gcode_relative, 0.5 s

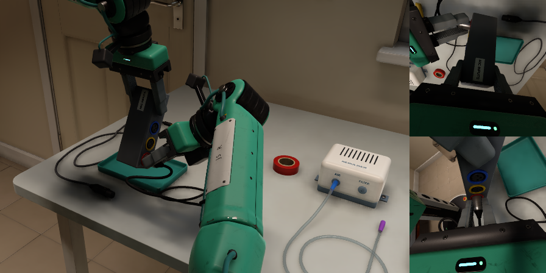R 440 279 126, -66 37 -65, 68 66 -32, 18. L 436 346 213, 17 13 -98, -71 70 -3, 55. Camera 398 -405 537, 17 87 -46, 98 -18 3

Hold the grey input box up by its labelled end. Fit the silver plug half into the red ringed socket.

T1 G91 G1 X-5.8 Y5.7 Z-0.2 A0.0 B0.0 C0.0 S9.8
T2 G91 G1 X0.1 Y-0.2 Z-0.5 A-2.0 B-1.9 C1.4 S44.6
